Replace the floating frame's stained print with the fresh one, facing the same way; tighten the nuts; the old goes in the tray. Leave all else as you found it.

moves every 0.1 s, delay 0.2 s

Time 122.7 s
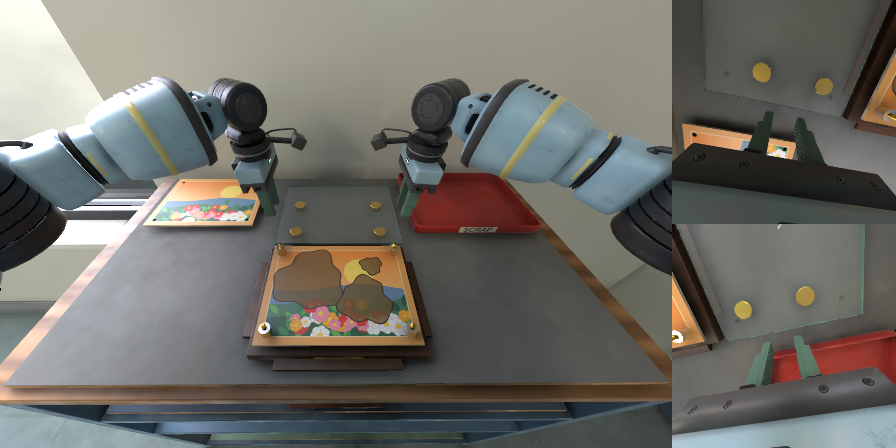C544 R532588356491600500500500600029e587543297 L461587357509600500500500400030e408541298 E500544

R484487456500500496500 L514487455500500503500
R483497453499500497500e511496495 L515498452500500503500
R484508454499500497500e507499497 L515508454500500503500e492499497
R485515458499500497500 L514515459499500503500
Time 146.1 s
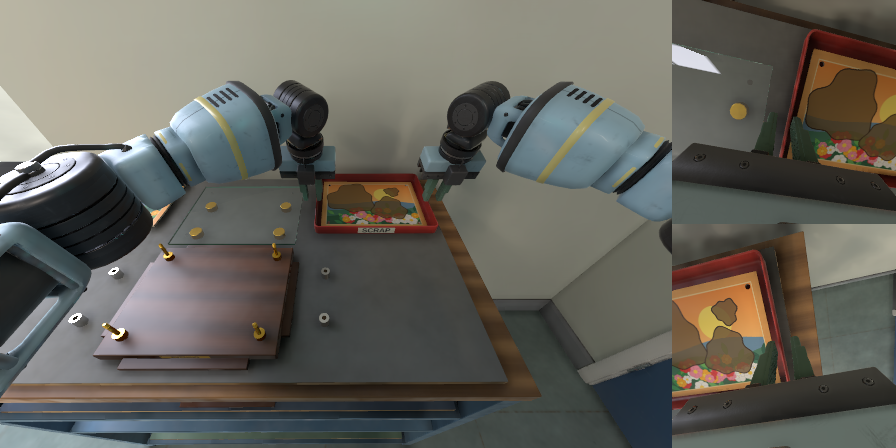C544 R551590368496598519600502506020e596542293 L482590370504598519600498494020e429544302 E500544

R460497502496454496500 L462497502495546504500
R461500502497454497500 L462499502496546503500e480498497
R461500502497455497500e459498509 L462500502497546502500e482497497
R461499501497455498500e456496507 L462500502497545501500
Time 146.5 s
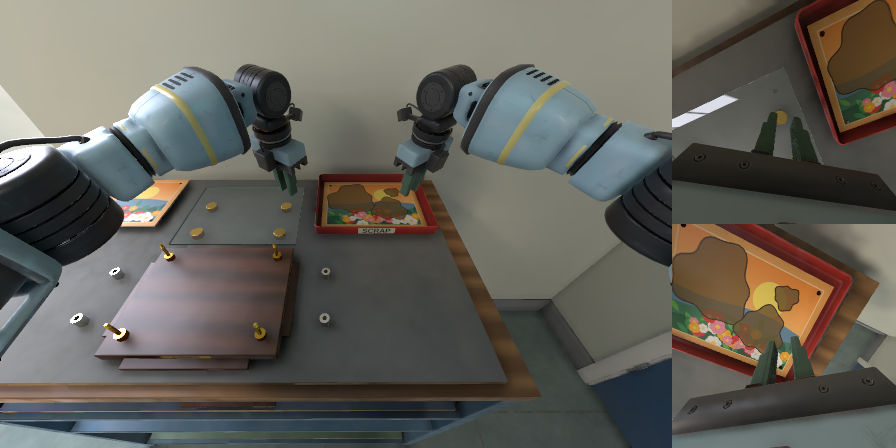C544 R535587368493599511575498566020e583539298 L466586371507599510575502434020e422542301 E500544

R461498502498456500500 L464500501498544500500
R469502501499464501500 L471502501498537500500
R479502501500475500500 L479501501499526500500
R490501501500486500500 L490500500499515500500
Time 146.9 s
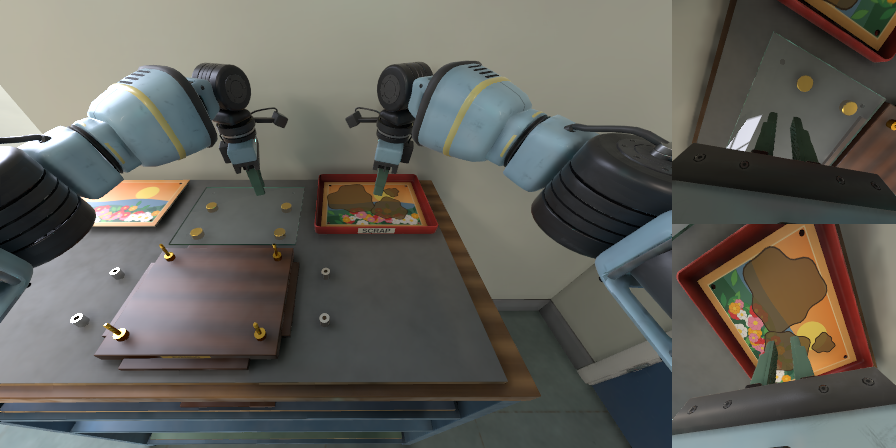C544 R518587369490600502518500598020e564539302 L450586371510599502518501402020e415541300 E500544

R496500500 L497500500500505500500
hold
hold
hold
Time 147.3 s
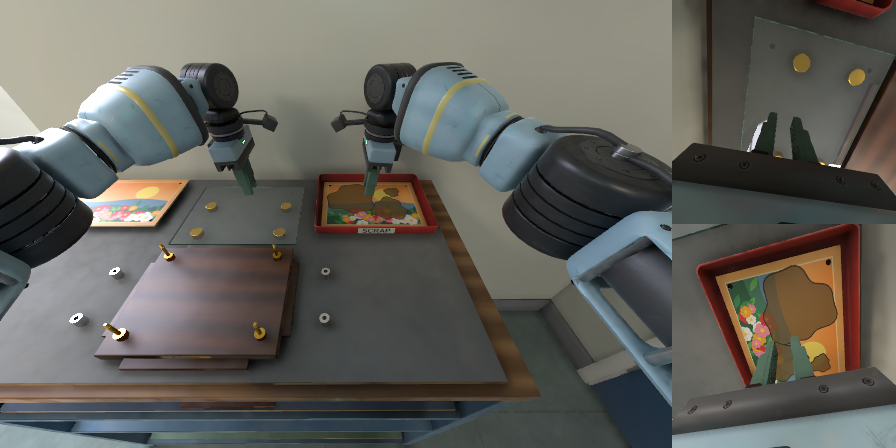C544 R514587369490599500500500600020e556539302 L446587371510599500499500400020e414542300 E500544

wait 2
B500502500
B500505500
B500508500
B500511500
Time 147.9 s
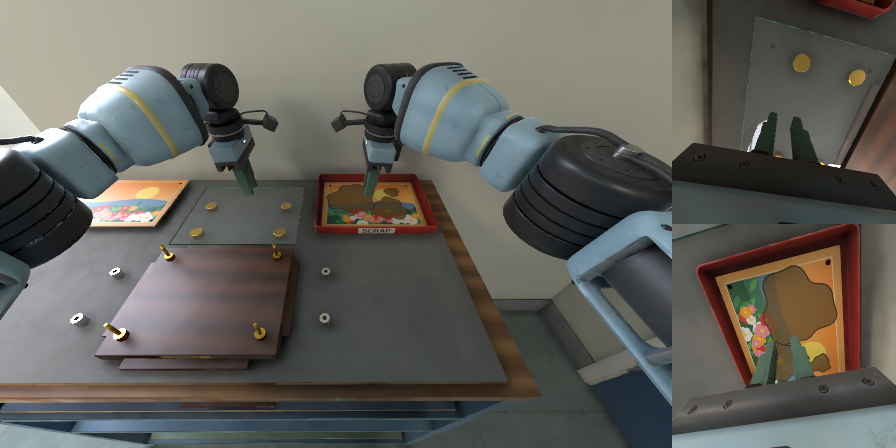C544 R514587369490599500501500600020e556539302 L446587371510600500500500400020e414542300 E500544

B500514500
R500500500 B500517500
B499519500
B499521500
